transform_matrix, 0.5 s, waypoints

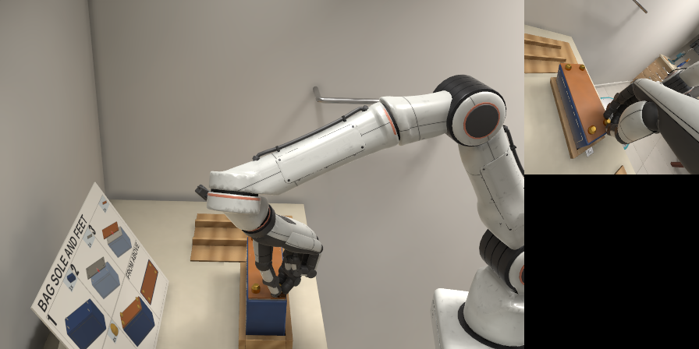R 523 95 140, 1 0 -100, -67 -75 -1, 3, tips 15 55 176, 34 84 178, 9 75 176, -14 58 87, -30 56 79. Base. Camera 431 1058 862, 12 -89 -45, -99 -16 4
matrix: 0.747 -0.665 0.010 0.523 -0.665 -0.747 -0.001 0.095 0.008 -0.006 -1.000 0.140; gripper: 0.003; thumb: 0.015 0.055 0.176; index: 0.034 0.084 0.178; middle: 0.009 0.075 0.176; ring: -0.014 0.058 0.087; little: -0.030 0.056 0.079
base: 0.000 0.000 0.000

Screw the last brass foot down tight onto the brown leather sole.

matrix: 0.981 0.195 0.012 0.522 0.195 -0.981 -0.005 0.094 0.011 0.007 -1.000 0.142; gripper: 0.013; thumb: 0.016 0.050 0.176; index: 0.034 0.088 0.178; middle: 0.009 0.082 0.176; little: -0.030 0.057 0.079
base: -0.001 0.000 0.000
